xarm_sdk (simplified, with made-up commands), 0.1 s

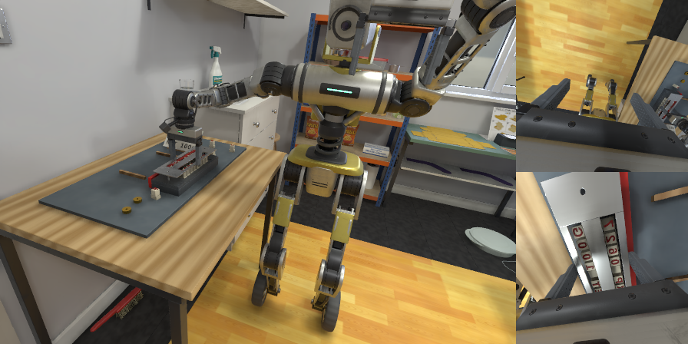R 221 -474 89, 0 0 -100, 0 -100 0, 92. L 458 83 464, 0 0 -100, 0 -100 0, 110. Base. Camera 1000 20 491, -87 -24 -43, -31 95 9
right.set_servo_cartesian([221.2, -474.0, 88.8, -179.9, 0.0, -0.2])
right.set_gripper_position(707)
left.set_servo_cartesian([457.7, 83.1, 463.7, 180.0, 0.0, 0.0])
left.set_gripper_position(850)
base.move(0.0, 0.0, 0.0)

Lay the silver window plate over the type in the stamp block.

right.set_servo_cartesian([221.5, -473.0, 87.8, -179.9, 0.0, -0.2])
right.set_gripper_position(655)
left.set_servo_cartesian([457.7, 83.2, 463.8, 180.0, 0.0, 0.0])
base.move(0.2, 0.0, 0.0)
